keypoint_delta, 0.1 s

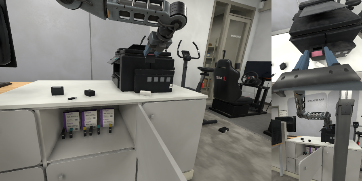R 77 -44 661, -26 52 82, 95 1 30, 51. Camera 480, 1 24 97, 100 -5 0

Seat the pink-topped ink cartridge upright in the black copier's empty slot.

R497500509503500500495500498
